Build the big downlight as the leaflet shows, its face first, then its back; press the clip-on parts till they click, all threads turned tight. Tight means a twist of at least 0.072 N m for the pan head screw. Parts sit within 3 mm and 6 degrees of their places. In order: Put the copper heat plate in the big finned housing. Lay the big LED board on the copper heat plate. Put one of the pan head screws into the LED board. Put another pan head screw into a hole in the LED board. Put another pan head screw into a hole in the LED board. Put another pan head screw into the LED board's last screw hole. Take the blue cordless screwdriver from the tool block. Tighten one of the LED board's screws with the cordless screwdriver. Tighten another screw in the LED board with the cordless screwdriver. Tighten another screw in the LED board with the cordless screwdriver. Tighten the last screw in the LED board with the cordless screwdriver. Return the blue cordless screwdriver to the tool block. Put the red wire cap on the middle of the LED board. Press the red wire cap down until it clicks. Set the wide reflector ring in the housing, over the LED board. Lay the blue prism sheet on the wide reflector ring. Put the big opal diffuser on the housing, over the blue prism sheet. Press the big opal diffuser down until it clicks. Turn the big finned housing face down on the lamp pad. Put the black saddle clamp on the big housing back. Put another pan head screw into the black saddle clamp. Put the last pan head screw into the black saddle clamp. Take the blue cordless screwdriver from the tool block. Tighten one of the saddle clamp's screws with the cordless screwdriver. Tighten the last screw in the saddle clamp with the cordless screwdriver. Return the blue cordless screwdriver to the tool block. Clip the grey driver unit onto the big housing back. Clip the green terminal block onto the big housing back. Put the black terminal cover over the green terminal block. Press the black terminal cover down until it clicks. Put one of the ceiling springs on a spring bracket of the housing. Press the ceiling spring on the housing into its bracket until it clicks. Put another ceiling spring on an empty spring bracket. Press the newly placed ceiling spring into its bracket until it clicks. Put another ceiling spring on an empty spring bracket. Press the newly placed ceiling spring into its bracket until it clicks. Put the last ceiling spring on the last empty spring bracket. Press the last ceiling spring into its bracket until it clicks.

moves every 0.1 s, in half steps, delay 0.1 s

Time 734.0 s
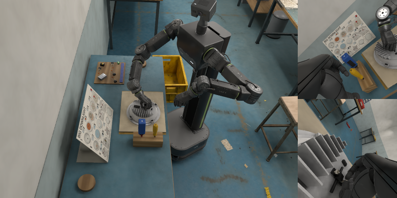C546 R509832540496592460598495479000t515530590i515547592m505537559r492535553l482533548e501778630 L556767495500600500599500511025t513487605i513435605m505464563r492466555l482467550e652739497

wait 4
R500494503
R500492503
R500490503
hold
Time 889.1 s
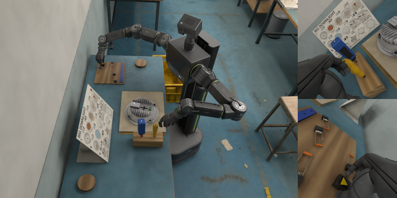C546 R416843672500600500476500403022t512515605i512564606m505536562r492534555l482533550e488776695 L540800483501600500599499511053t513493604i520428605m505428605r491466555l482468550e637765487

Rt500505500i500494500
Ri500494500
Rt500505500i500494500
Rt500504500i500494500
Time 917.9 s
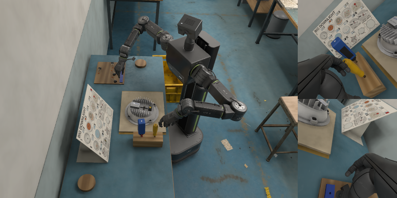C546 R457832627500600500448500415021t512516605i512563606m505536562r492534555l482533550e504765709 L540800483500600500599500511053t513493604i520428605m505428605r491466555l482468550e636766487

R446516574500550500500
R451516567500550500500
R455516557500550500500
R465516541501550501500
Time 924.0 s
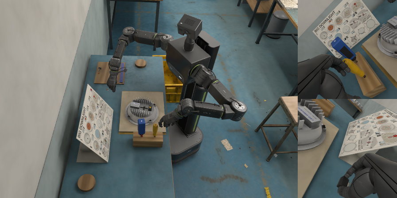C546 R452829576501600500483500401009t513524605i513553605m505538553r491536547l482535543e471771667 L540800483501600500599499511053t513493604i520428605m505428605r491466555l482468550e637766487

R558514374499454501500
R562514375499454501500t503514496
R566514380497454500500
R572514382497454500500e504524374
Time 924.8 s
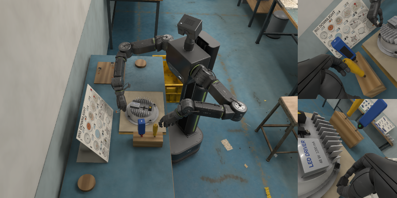C546 R473833536500600500537500407009t514524605i513553605m505538553r491536547l482535543e471778627 L540800483501600500599499511053t513493604i520428605m505428605r491466555l482468550e637766487

R538500470497462500500
R521498487497476500500
hold
hold
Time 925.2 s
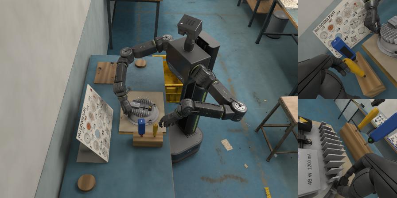C546 R480834530500600500555499416009t514524605i513553605m505538553r491536547l482535543e473780621 L540800483500600500599500511053t513493604i520428605m505428605r491466555l482468550e637766487

hold
Rt500514496
hold
hold
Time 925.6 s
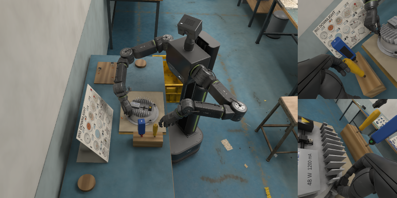C546 R480834530500600499555499417009t514524605i513553605m505538553r491536547l482535543e473780621 L540800483500600500599500511053t513493604i520428605m505428605r491466555l482468550e637766487

R499498504
hold
R499498504
hold
hold
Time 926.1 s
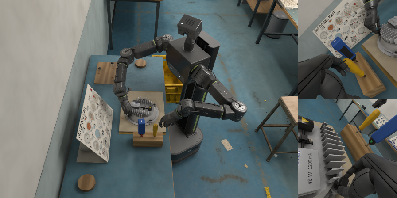C546 R479834530500600499555499417009t513524605i513554605m505538553r491536547l482535543e473780621 L540800483500600500599500511053t513493604i520428605m505428605r491466555l482468550e637766487

R500500503t502521492i503480492l500499501
R500502503500500503500t503529487i505473487
R500504503i505472487
R500506503499500504500
R500506503i506471486l501501499
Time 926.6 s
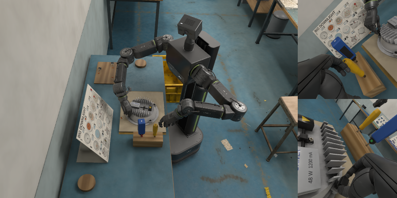C546 R479834530499600499555500417007t514525604i513554605m505538553r491536547l481535543e473780621 L540800483500600500599500511053t513493604i520428605m505428605r491466555l482468550e637766487

R501508504
R501510504
R501510501
R501510501
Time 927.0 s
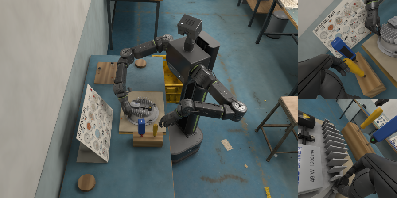C546 R479836530498600499555500417007t514526604i513554605m505538553r491536547l482536543e473781622 L540800483500600500599500511053t513493604i520428605m505428605r491466555l482468550e637766487

R501510501
R500510503
R500510503
R500508503
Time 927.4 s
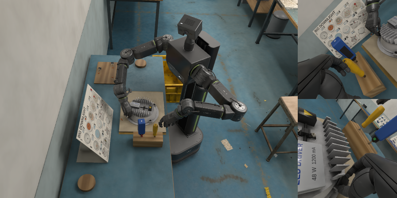C546 R479838530498600499555500417007t514526604i513554605m505538553r491536547l482536542e473782621 L540800483500600500599500511053t513493604i520428605m505428605r491466555l482468550e637766487

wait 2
Rt501522492i504477491
Rt500508498i501492498
Rt500499500i499500500
R500502503499498501500t500499500i499501500
R500496503t500498500i500502500
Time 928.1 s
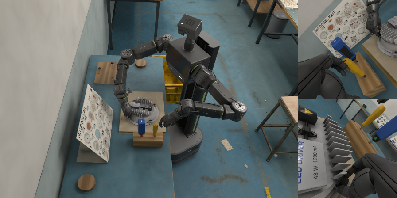C546 R479839530498600499555500417010t514524604i513555606m505538553r491536547l482536542e473783621 L540800483500600500599500511053t513493604i520428605m505428605r491466555l482468550e637766487

R500490503t500498500i500502500
R501482501500500500500t500494500i500505500m500500501r500500501l500499501
R503480503t500495500m500499505r500499504
R503484503t499497500i500503500m500499506r500499503l501498504
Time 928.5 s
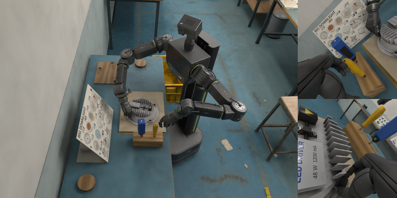C546 R479837530498600498556500417016t514520604i513559606m505537554r491536548l482535543e473782622 L540800483500600500599499511053t513493604i520428605m505428605r491466555l482468550e637766487

R501488504m500499506r500499505l500499503
Rm500500505l500499505
Rm500500502r500499504
Rm500500502l501499503
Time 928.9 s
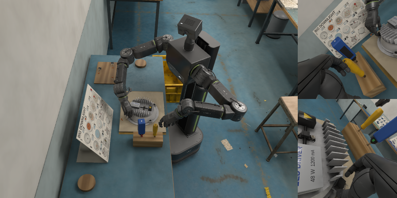C546 R479835530498600498556500417018t513518604i513561606m505536561r491534553l482533548e473781622 L540800483500600500599500511053t513493604i520428605m505428605r491466555l482468550e637766487

Rt500505500i500493499r500500502
R501500501
Rt500505500i500494500
Rt500504500i500496500
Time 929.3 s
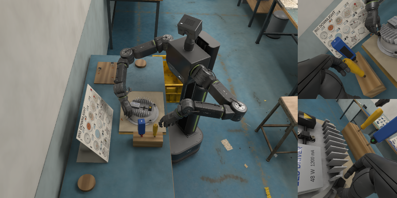C546 R479835530498600498556500417010t513523604i513555605m505536562r491534555l482532550e473781622 L540800483500600500599500511053t513493604i520428605m505428605r491466555l482468550e637766487

Rt499504500i500496500
Rt500504500i501494500
Rt500504500
Rt500504500
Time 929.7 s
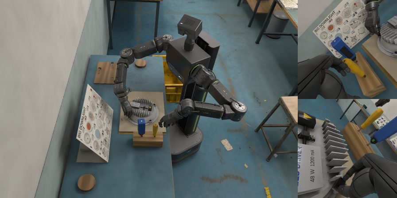C546 R479836530498600498556500417003t513527604i514550606m505536562r491534555l482532550e473781622 L540800483500600500599500511053t513493604i520428605m505428605r491466555l482468550e637766487

Rt500503499i500496499
Rt501512496i502487495m500500499r500500499l500501499
Rt501514495i502484494m500500497r500500497l500500498
Rt501507498i502491497
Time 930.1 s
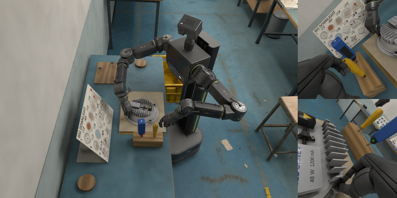C546 R479835530498600498556500417000t513534603i514543604m505536561r491534554l482533549e473781622 L540800483500600500599500511053t513493604i520428605m505428605r491466555l482468550e637766487

Ri500497499l500500498
Rt501504499i501496498m500500498r500501498
Rt500498501i500502501m500500503r500500503l500500502
Rt500506498i501495498m500500502r500500502l501500502
R501500504t501512495i502488494m500501499r500500499l501501499
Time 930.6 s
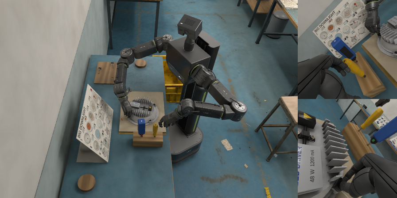C546 R479835530498600498556500417000t513533603i514544604m505536561r491534554l482533549e473781622 L540800483500600500599500511053t513493604i520428605m505428605r491466555l482468550e637766487

R500504503i502488495m500500497l501501498
R500508503t500497502i499505502m500500502r500500502l500500502
R500512503t500496502r500500502l500499502
R503516503l500499502
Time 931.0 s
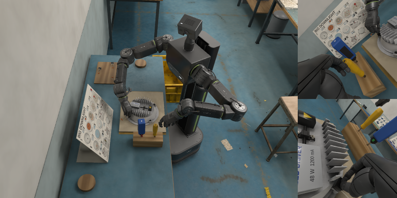C546 R479836530498600498556500417000t512534603i515543604m505536561r491534554l482533549e473782622 L540800483500600500599500511053t513493604i520428605m505428605r491466555l482468550e637766487

R501520504i498506501r500500501l500500501
R500522503t501495501i499507501e503504497
R500526503i498508502
Rt501494502
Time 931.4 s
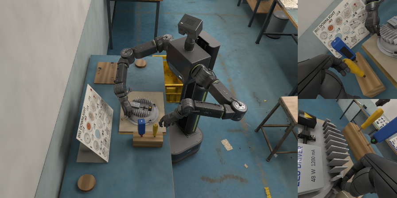C546 R479836530498600498556499417000t512534603i514544604m505536562r491534555l482533550e473781621 L540800483500600500599500511053t513493604i520428605m505428605r491466555l482468550e636766487

R500524503t501493503i498508503
Rt502493503i498509503
Rt502492503i498510503
Rt502491503i498511503
Rt503490503i498512503
R500524503t503487502i498515502
R500516503t503483502i497518502
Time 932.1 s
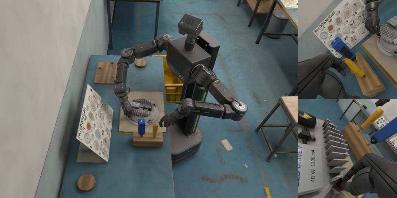C546 R479836530498600498556499417000t512535604i514544605m505536562r491534555l482533550e473781621 L540800483500600500599500511053t513493604i520428605m505428605r491466555l482468550e636765487

R500506503t503482502i497519502
R500496503t503481502i497519502
R500488506t503482502i499509500
R500480506t501487502i501494499
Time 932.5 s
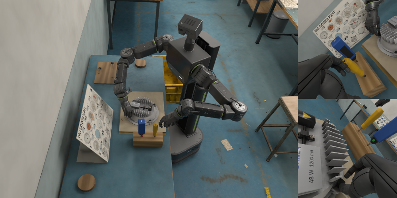C546 R479836530498600499556500417015t514522605i511562606m505536562r491534555l482533550e473781621 L540800483501600500599499511053t513493604i520428605m505428605r491466555l482468550e637766487

R500472508499502501500t498498499i501496499
R489478528497514503500t498500499i501502499
R475490554497528506500t498501499
R462498578496538507500i500504500e478480593
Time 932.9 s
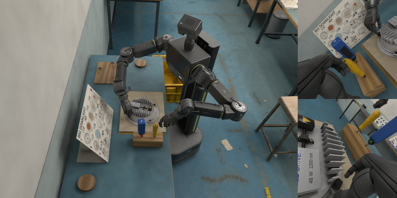C546 R478832532497600498552500415020t513516605i513560605m505536562r491534555l482533550e471778627 L540800483500600500599500511053t513493604i520428605m505428605r491466555l482468550e637766487

R455502591496542507500e480474602
R455502596496544507500
R454502598496544507500
R454502598499544507500
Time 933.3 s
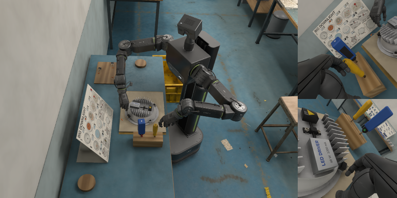C546 R470833547491600497530500405021t513516604i513563605m505536562r491534555l482533550e468774645 L540800483500600500599500511053t513493604i520428605m505428605r491466555l482468550e637766487

R452504596499544507500
R452504596500544508500
R452504596500544508500
R452502596501542510500
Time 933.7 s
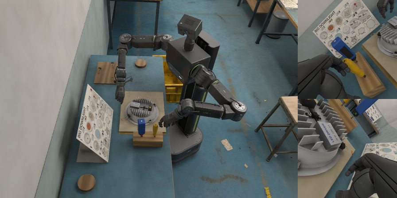C546 R462833563486599499504499400021t513516604i513563605m505536562r491534555l482533550e470773661 L540800483500600500599500511053t513493604i520428605m505428605r491466555l482468550e637766487

R452502596501542510500
R451502595501544510500e524494572
R451504595503544508500
R451504595503544508500
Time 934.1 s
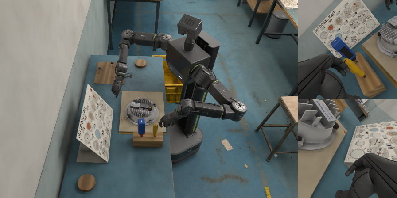C546 R454834579481598503479499402021t513516604i513563605m505536562r491534555l482533550e474773674 L540800483500600500599500511053t513493604i520428605m505428605r491466555l482468550e637766487

R452504596504544510500
R452504596506544508500
R451502595506544508500
R451502595506544508500
